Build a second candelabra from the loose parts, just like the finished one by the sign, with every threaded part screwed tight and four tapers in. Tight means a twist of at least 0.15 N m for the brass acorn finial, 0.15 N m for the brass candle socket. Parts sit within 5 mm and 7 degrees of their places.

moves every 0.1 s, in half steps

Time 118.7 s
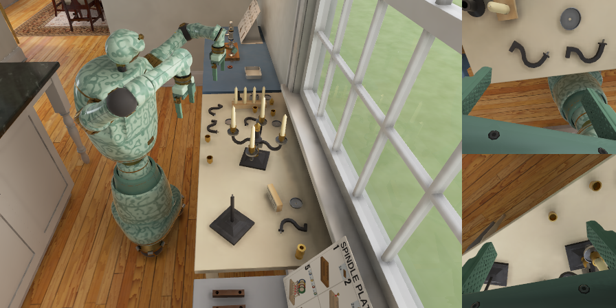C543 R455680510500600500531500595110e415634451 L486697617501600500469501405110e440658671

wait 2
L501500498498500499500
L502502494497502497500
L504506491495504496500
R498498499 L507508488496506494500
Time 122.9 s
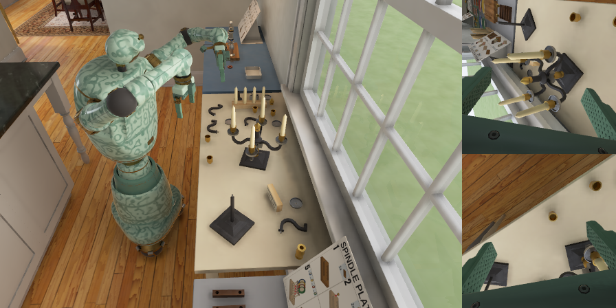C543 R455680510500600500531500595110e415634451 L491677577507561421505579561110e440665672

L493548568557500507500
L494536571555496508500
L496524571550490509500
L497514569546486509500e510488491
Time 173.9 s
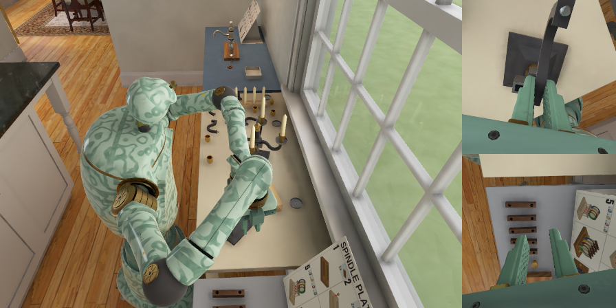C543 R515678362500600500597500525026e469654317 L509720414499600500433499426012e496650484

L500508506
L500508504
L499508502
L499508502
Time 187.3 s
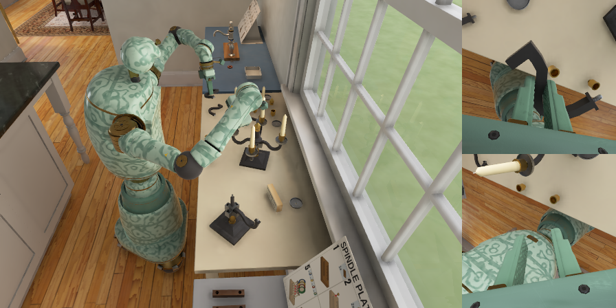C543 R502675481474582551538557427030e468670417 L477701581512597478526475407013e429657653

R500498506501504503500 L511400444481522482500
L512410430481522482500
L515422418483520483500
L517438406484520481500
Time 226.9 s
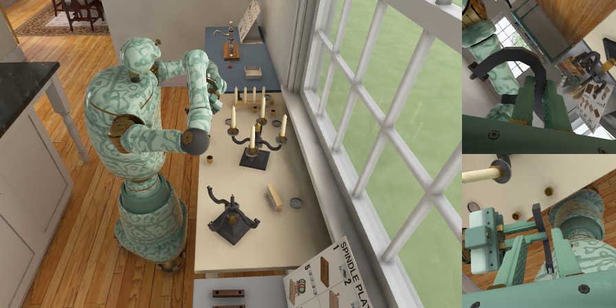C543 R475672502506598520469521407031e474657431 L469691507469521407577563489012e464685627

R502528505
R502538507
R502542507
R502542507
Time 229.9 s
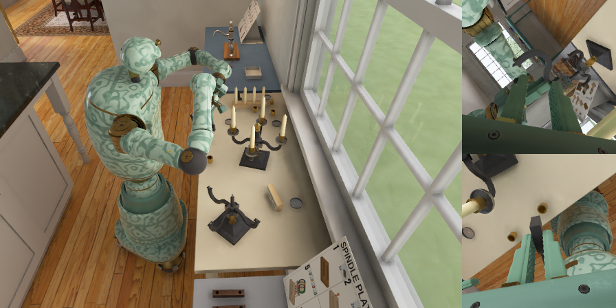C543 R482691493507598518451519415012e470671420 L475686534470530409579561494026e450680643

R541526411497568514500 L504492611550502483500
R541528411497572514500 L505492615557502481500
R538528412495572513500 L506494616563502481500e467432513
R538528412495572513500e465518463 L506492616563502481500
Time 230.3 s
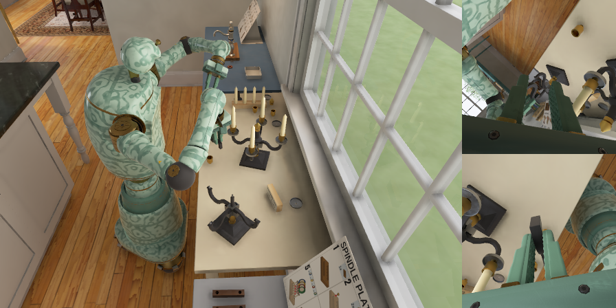C543 R490697474505599513414511450012e461674408 L477685559476566428586548516026e441667649

R540528413494574510500 L507490621564500480500
R540528413494574510500 L507490621566500480500
R540526413495574509500 L509488621566502480500
R538526412495574509500 L508486623563502481500e471446497
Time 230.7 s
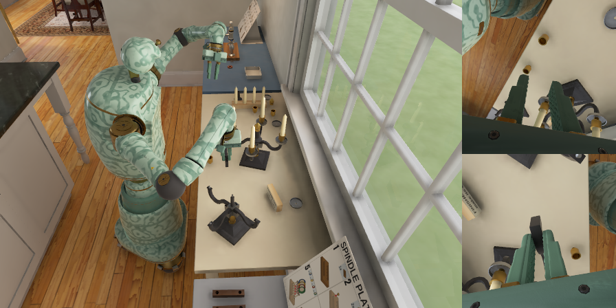C543 R498703456502600508400502501012e455678401 L479683584488593465592524532026e435657650

R540528413493574506500e477498482 L506484618556500483500
R540528413492572505500 L505482609546500486500
R540526415492566503500 L505486588534500490500
R539526416495554502500 L505490560521500495500
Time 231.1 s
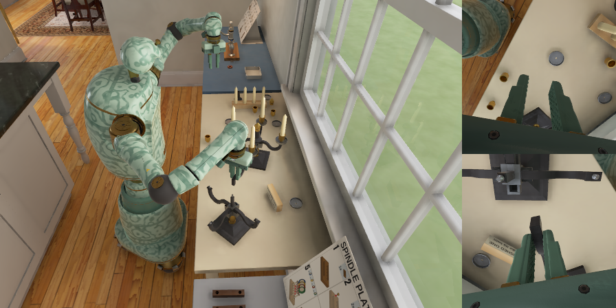C543 R507710437500600502414499551012e450678398 L481680606499600496593503537026e428650651

R532522429496538500500e493498495 L502494533
R524514449498520499500e495492496 L499496513504502500500
R515504473
R506500490
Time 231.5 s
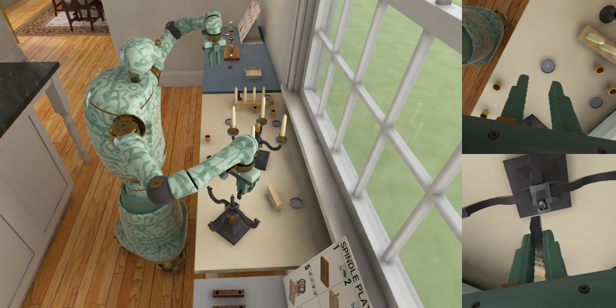C543 R512714426499600501424499565012e449678397 L481679611499600500593501536026e426649651

hold
hold
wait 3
R499496502
hold
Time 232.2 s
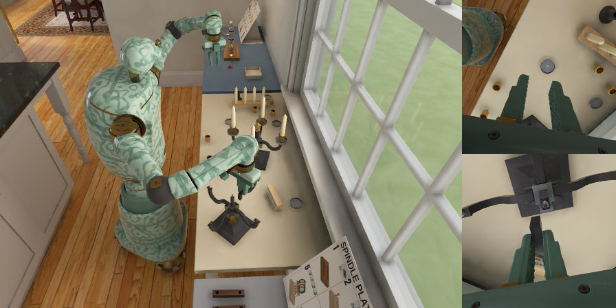C543 R512713426500600500424499565012e449678398 L481679611499600500593501536026e426649651

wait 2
R497498501
R497500501
R497502501500502500500
R496504500
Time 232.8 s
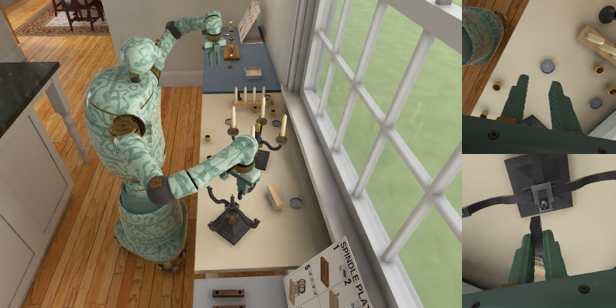C543 R512714426499600500424499566012e449678398 L481679611499600500593501536026e426649651

R495506502
R493506502
R493506502
R493508502
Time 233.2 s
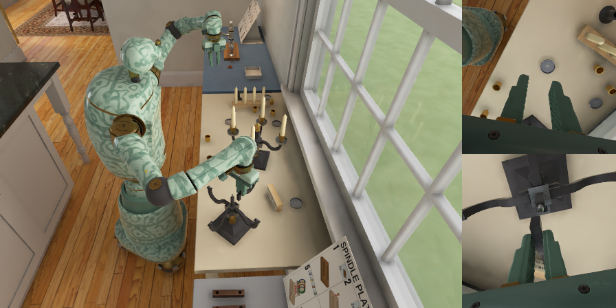C543 R511716426499600500425499566012e448679397 L481679611499600500593501536026e426649651

R495508502
R495508502501500498500
R493508502
R493508502
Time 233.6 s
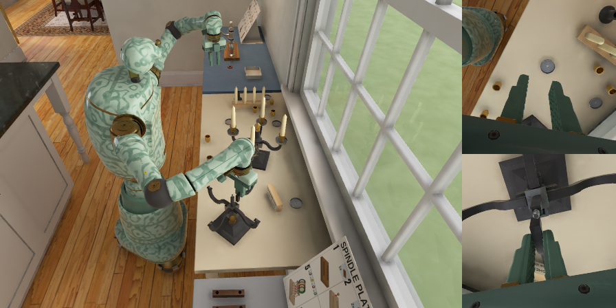C543 R510718426500600500425500566012e447680396 L481679611499600500593501536026e426649651

R495506502
R495506502 L499500502
R493508502
R493508502
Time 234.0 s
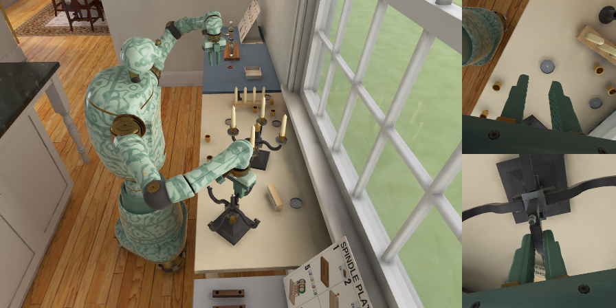C543 R509720427500600500425500566012e446681396 L481679611499600500593501536026e426649651

R495508502
R497508501
R497508501
R497508501
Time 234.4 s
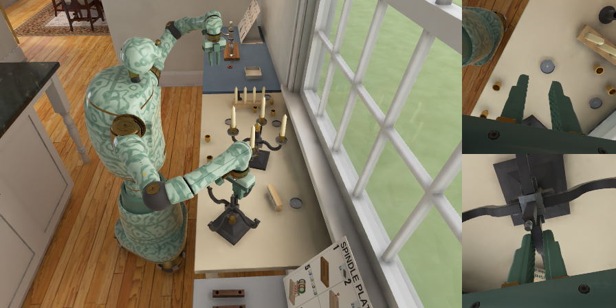C543 R508722427500600500425500566012e446682395 L481679611499600500593501536026e426649651

R498508499
R500508500
R500510500
R499510502
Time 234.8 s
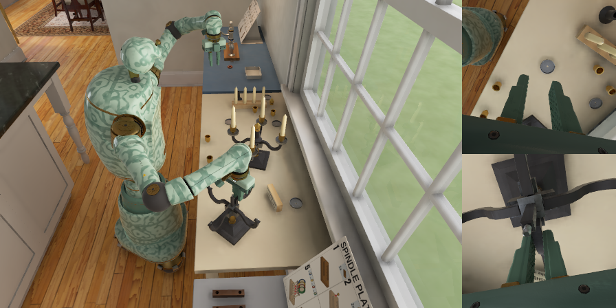C543 R509725427500600500425500566012e446683395 L481679611499600500593501536026e426649651

R497508501
R497508501
R497510501
R497510501
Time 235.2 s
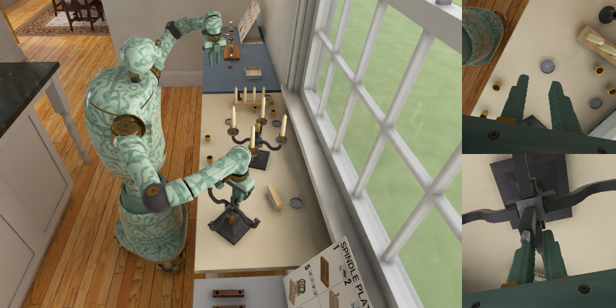C543 R508727427500600500425500566012e445684395 L481679611499600500593501536026e426649651

R497508501
R499508502
R499508502
R497508501
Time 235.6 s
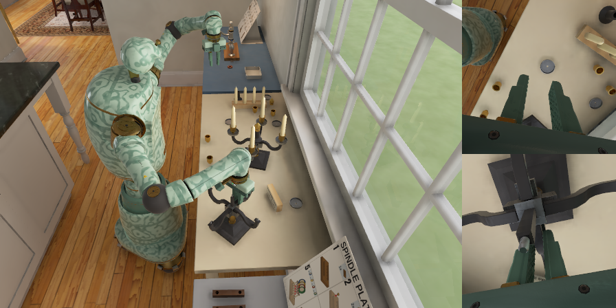C543 R509729427500600500425500566012e445685395 L481679611499600500593501536026e426649651

R497508501
R497512501
R497516501
R500500500
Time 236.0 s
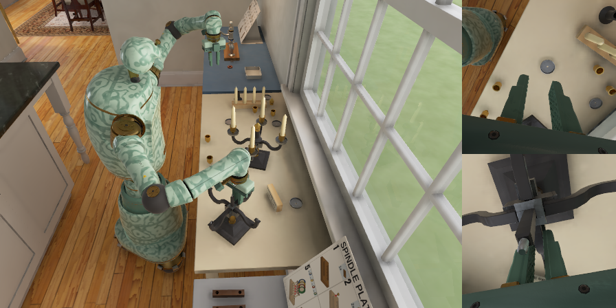C543 R509729427501600500425501566011e445685395 L481679611499600500593500536026e426649651

hold
hold
hold
hold
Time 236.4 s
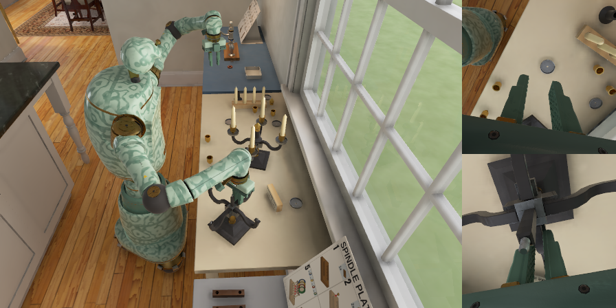C543 R509729427500600500425500566012e445685395 L481679611499600500593501536026e426649651

hold
R497498501501500498516
hold
hold
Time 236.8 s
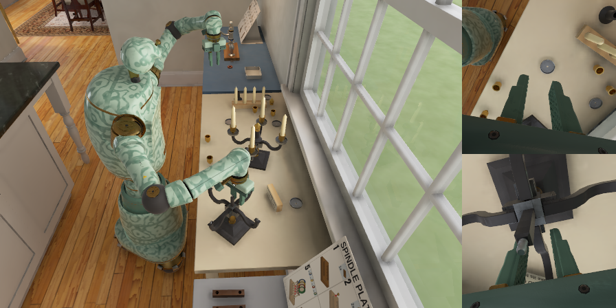C543 R508729427501600500425500566028e445685395 L481679611499600500593501536026e426649651

R500500500502500501500
R500496500 L501502503
R498486499 L505512508
R498470499 L512526520
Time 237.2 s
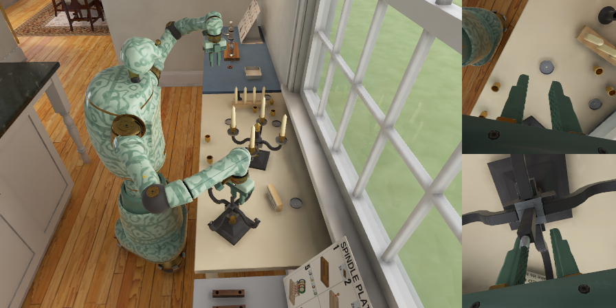C543 R508727427500600501425500566028e445685395 L482681612499600500593501536026e426650651

R500448500500498500500 L523542535500498500500
R500428500498492499500 L531558546500498500518
R500410500498482499500 L537570555500498500500
R498400499500468500500 L539574560501496498500
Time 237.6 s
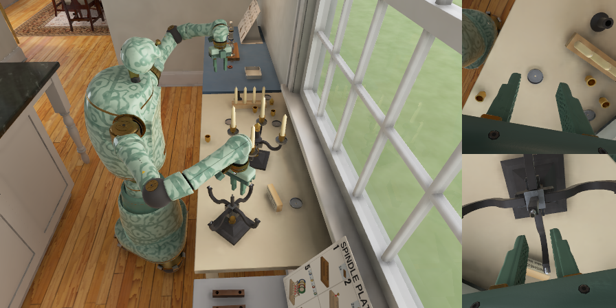C543 R508711427501600501419500558028e446679396 L489694622499600500593501538044e426656653

R496392500499450502500 L541574561501496498500
R492390503497438501500e506422511 L541576561501496498500
R486392509498430499500e496414511 L541576561501496498500e504518501
R470402516500428500500e486424508 L541576561501496498500e516522498
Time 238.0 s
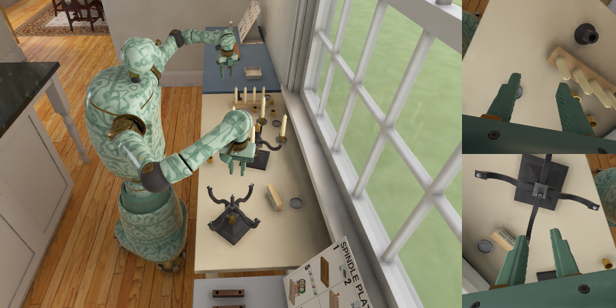C543 R506689429500600501401500515028e447663398 L498710635499600500591501541044e428661654

R451418526500428500500e480442503 L541574561501496498500
R437442536500432500500e473454498 L541576561503496499500
R427468545500440500500 L541574561503496499500
R430486543500452500500 L540572558501496498500
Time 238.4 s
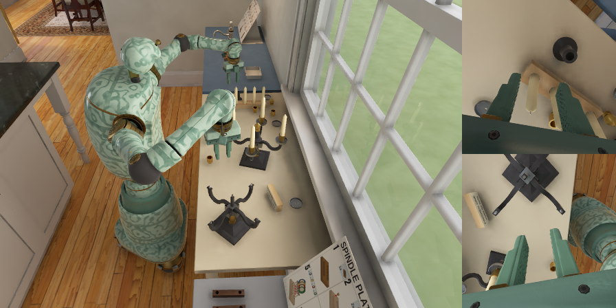C543 R493678437501600501405501469028e441654397 L507726648498600500590502543044e434667652

R447496533499470502500 L537566553501496498500
R466500521499484502500 L532556545
L524540533
R495500502 L514522520
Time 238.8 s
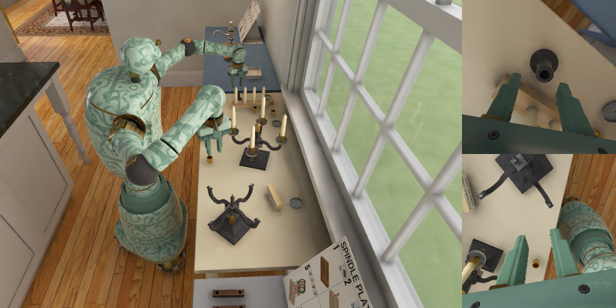C543 R487678440500600500409500459028e439654396 L513737656498600500590502545044e442672649

L506508507
hold
L500498500501500498500
hold
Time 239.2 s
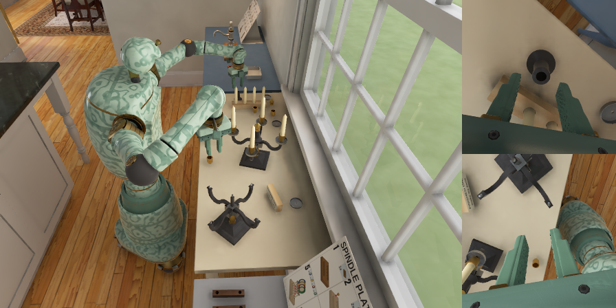C543 R487678440500600501409500459028e439654396 L514738657499600500590501544044e442672649

hold
hold
R498500499
L501498498
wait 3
L500508500
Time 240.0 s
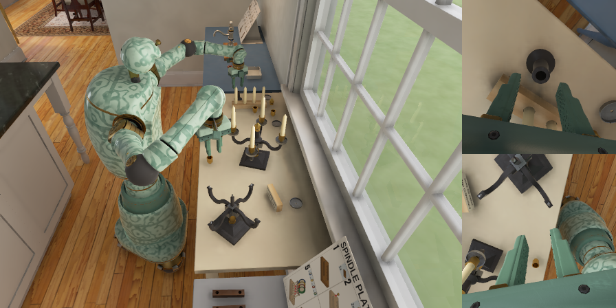C543 R487678440500600501409500459028e439654396 L514738656499600500590501545044e442672649

L501520498
L503536499
L504548500
L503550499
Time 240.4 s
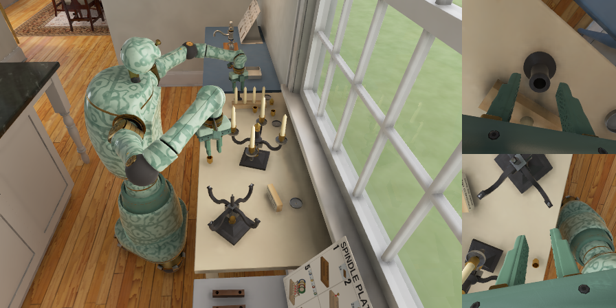C543 R487678440500600501409500459028e439654396 L515746656499600500590501544044e444676648

L500544500
L500530500
L500516500
L498506499
